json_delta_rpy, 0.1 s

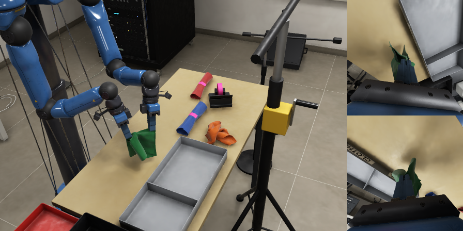R 439 -113 178, 24 2 -97, -74 65 -17, 2. L 510 -28 179, 7 -24 -97, 78 -60 20, 3. Base. Camera 1218 -1035 1165, -40 69 -60, 88 47 -6

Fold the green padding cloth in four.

{"right": {"position": {"x": 5.8, "y": -0.6, "z": 0.2}, "rotation": {"roll": -1.1, "pitch": -0.7, "yaw": 3.2}, "grip": 0.04}, "left": {"position": {"x": 1.2, "y": 2.1, "z": 0.3}, "rotation": {"roll": -0.4, "pitch": -0.9, "yaw": 3.6}, "grip": 0.01}}
